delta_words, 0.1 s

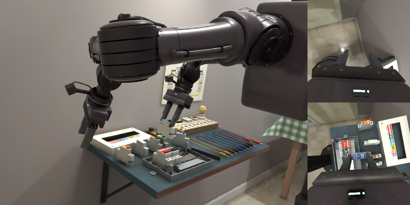R 91 295 1008, -32 91 -27, -65 0 76, 43. L -176 301 757, -31 94 12, -35 -23 91, 63. Base. Camera 458, 3 22 97, 99 -12 0

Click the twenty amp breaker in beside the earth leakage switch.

R right 39 down 7 near 23 tipnear 1 ccw 2 tipleft 1 close 13 L right 0 B500500500
